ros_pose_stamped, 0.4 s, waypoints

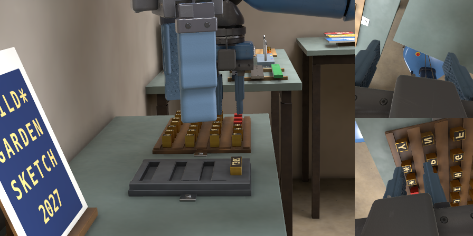R 385 -290 897, 0 0 -100, 96 -27 0, 28. L 550 265 1028, 0 0 -100, 0 -100 0, 94. Base. Camera 630 779 1125, -13 -97 -22, -99 14 -5
right_pose: {position: {x: 0.3849, y: -0.2899, z: 0.8969}, orientation: {x: -0.797, y: -0.603, z: 0.000, w: 0.001}}
right_gripper: {position: 0.0284}
left_pose: {position: {x: 0.5498, y: 0.2648, z: 1.0284}, orientation: {x: -1.000, y: 0.000, z: 0.000, w: 0.000}}
left_gripper: {position: 0.0940}
base: {forward: 0.0000, left: 0.0000, turn_left: 0.000}

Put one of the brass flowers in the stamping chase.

right_pose: {position: {x: 0.3851, y: -0.2899, z: 0.8946}, orientation: {x: -0.794, y: -0.608, z: 0.000, w: 0.001}}
left_pose: {position: {x: 0.5499, y: 0.2648, z: 1.0283}, orientation: {x: -1.000, y: 0.000, z: 0.000, w: 0.000}}
base: {forward: 0.0001, left: 0.0000, turn_left: 0.000}
